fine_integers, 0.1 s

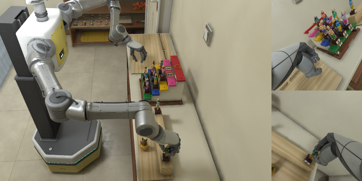R 734 -608 153, 0 0 -100, 99 11 0, 7, tips 16 38 134, 25 62 135, 7 61 136, -11 56 131. L 590 122 101, 20 -6 -98, -93 31 -21, 27, tips 15 -29 134, 25 -72 135, 6 -73 135, -11 -73 131. Base. Camera 605 -1189 1045, -2 73 -68, 100 4 1
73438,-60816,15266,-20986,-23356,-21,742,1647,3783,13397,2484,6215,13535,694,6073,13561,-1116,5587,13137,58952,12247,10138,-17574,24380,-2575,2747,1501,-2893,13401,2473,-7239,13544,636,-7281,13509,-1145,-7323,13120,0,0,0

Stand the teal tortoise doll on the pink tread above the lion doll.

73555,-60252,16482,-20988,-23359,-31,0,1804,4944,13037,2408,5671,13351,673,5611,13410,-1118,5532,13135,58956,12229,10142,-17574,24381,-2579,2722,1471,-2816,13415,2469,-7186,13562,636,-7202,13557,-1148,-7320,13123,2,4,-4
